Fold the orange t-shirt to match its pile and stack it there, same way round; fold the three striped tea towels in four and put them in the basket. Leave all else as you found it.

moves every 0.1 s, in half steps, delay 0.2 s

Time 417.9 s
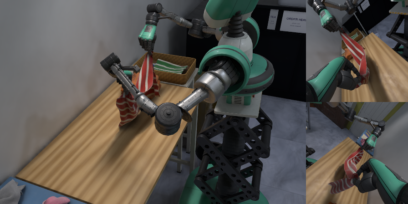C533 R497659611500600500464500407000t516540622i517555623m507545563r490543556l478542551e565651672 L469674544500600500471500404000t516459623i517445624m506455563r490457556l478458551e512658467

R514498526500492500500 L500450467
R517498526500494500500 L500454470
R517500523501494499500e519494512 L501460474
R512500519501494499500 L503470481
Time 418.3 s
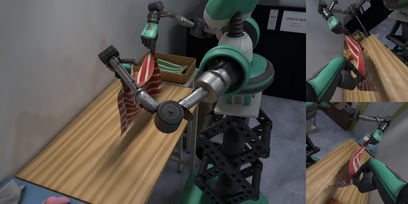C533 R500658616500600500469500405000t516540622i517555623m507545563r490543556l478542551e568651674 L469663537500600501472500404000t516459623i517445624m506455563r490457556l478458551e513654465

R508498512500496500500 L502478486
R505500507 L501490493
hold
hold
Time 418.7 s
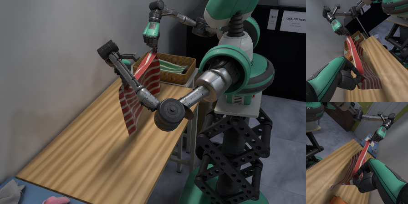C533 R502658619500600500472500404000t516540622i517555623m507545563r490543556l478542551e571651676 L470659534500600501472500404000t516459623i517445624m506455563r490457556l478458551e513652464

hold
hold
hold
hold
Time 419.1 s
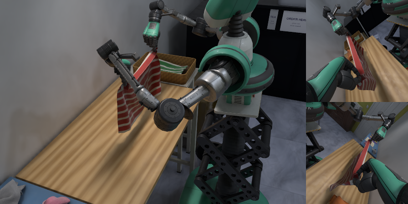C533 R502658619500600500472500404000t516540622i517555623m507545563r490543556l478542551e571651676 L469659534500600500472500404000t516459623i517445624m506455563r490457556l478458551e513652464

R507500490 L507500490
R514502478 L513500479
R524504465500502500500 L522502466500498500500
R530504454500504500500 L530504457
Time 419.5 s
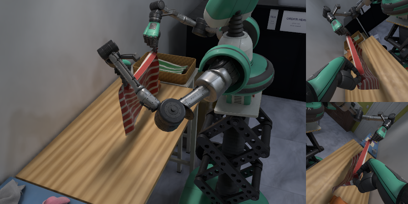C533 R504659616500600500472500404000t516540622i517555623m507545563r490543556l478542551e571651676 L471659531500600500472500404000t516459623i517445624m506455563r490457556l478458551e514652462

R533506451500504500500 L534506453
R533506451500504500500 L533506454
R531506453500504500500 L531506453499500499500
R529508453 L530506454
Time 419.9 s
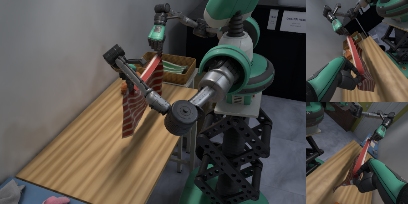C533 R510660607500600500469500405000t516540622i517555623m507545563r490543556l478542551e572652676 L477660522500600500473500404000t516459623i517445624m506455563r490457556l478458551e525646451

R527514452500502500500 L527512455e571408459
R524520452 L526518453e571408472
R520522454 L521522452e563422484
R515524457 L515524457
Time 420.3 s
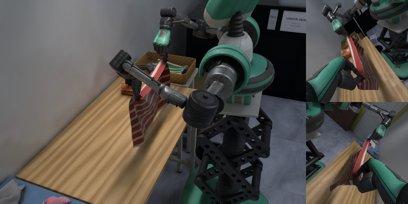C533 R516663597500600501467501405000t516540622i517555623m507545563r490543556l478542551e571654675 L484663513500600499472499404000t516459623i517445624m506455563r490457556l478458551e540628443

R498528472 L500528470
R482534487 L481532485
R466534502500500503500 L466534502500500503500
R457530512502500504500 L458530511503500508500
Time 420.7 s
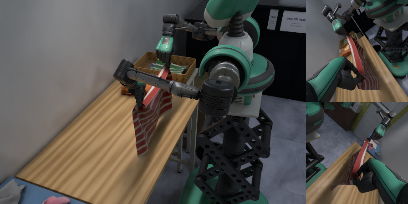C533 R517669591500600501467501405000t516540622i517555623m507545563r490543556l478542551e569657673 L484669506500600500473500404000t516459623i517445624m506455563r490457556l478458551e545623442

R454526518503500505500 L456526517503500511500
R454524518502500507500 L454524518503500511500
R454524518502500507500 L454524518503500511500
R453524520503500508500e494498497 L454524518505500512500
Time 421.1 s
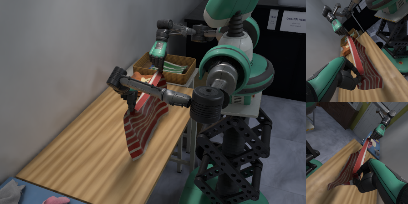C533 R505676594496600502468500405000t516540622i517555623m507545563r490543556l478542551e568659671 L473676509493600502472500404000t516459623i517445624m506455563r490457556l478458551e538631444

R456526519503500508500e496500496 L456526519505500512500
R457528518502500507500 L457530518503500511500
R458532516502500504500 L458530516503500508500
R458534516502500504500 L458532516503500508500
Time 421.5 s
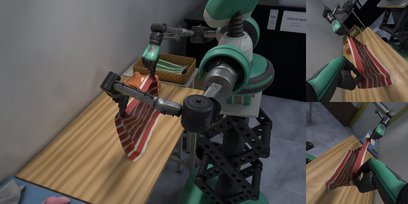C533 R497681597491600504468501405000t516540622i517555623m507545563r490543556l478542551e566660670 L464681513486599505472501404000t516459623i517445624m506455563r490457556l478458551e532640446

R457534518502500507500 L458534516503498508500
R460534518502500507500 L458534516502498510500
R461534516503500505500 L461534516502500510500
R460534518503500505500 L461532516505500510500
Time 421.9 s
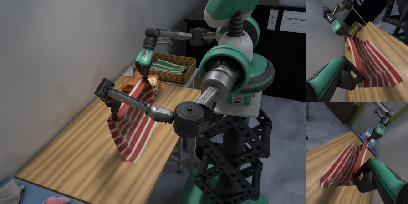C533 R487688601488599505468500405000t516540622i517555623m507545563r490543556l478542551e565662668 L455689516480598507473501404000t516459623i517445624m506455563r490457556l478458551e527649451

R458534516 L458534516505500510500
R458534516502500504500 L458534516503500508500
R460534518503500505500 L458534516503500508500
R461534516 L461534516503500508500
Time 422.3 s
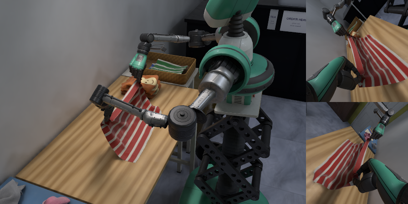C533 R477697605485599506468501405000t516540622i517555623m507545563r490543556l478542551e562664664 L444697520474596510472503404000t516459623i517445624m506455563r490457556l478458551e522656456

R461536516500500506500 L461536516502500507500
R461536516500500506500 L461536516502500507500
R461536516502500504500 L461536516502500507500
R460536515502500504500 L461536516502500507500
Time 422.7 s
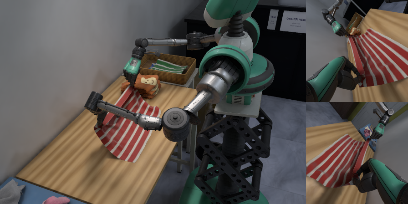C533 R469704608482598507468501405000t516540622i517555623m507545563r490543556l478542551e559666661 L437704523470595512472503404000t516459623i517445624m506455563r490457556l478458551e517662463

R460536515502502504500 L460536515502500507500
R461536516502502504500 L461534513502500507500
R465532515502500504500 L464530513502498507500
R470526513502500504500 L470528513502498507500
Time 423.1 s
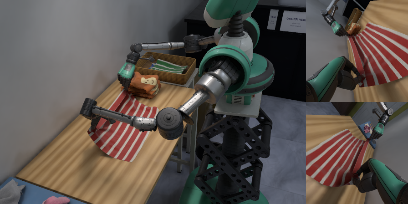C533 R460712611480598508467501406000t516540622i517555623m507545563r490543556l478542551e555668655 L428712526466593513472503404000t516459623i517445624m506455563r490457556l478458551e513666472

R478518510 L478520510
R486514506 L485514505500500503500
R492506503501500501500 L493506502500500503500
hold
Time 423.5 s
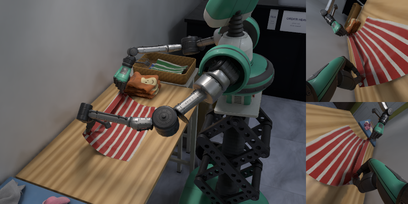C533 R455717613478597508467501406000t516540622i517555623m507545563r490543556l478542551e552668651 L423717528463592514472503404000t516459623i517445624m506455563r490457556l478458551e510668477

L500498500
hold
hold
hold
hold
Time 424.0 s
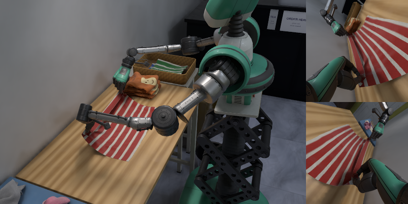C533 R455717613478597509467501406000t516540622i517555623m507545563r490543556l478542551e552668650 L422717528462591514472503404000t516459623i517445624m506455563r490457556l478458551e510668477

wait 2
R508498497 L508498497499500499500
R515496495499500499500 L518496492498502496500
R524494492e511500521 L529492488498502496500
R528492490498500496500 L536490487498500493500
R532490488497500495500 L540490485498502493500
